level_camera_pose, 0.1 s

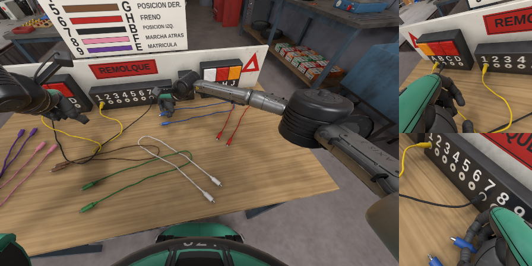R -150 441 442, -20 97 -16, -63 0 78, 0, tips 17 36 105, 19 57 107, 6 43 65, -10 41 58, -21 40 52. L -354 313 305, 16 97 19, 77 0 -64, 13, tips 17 -27 106, 17 -67 108, 6 -44 74, -10 -40 66, -21 -39 59. Base. Head 0 46. Camera 452, 0 79 61, 100 0 0
R463610360480597484437500578000t500500500i500500500m500500500r500500500l500500500 L411578326516597519577500436013t500500500i500500500m500500500r500500500l500500500 B500500500 E500500

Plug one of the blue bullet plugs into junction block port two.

R463605361480597484437500578001t503517489i504481487m500501498r500500499 Ll499500499
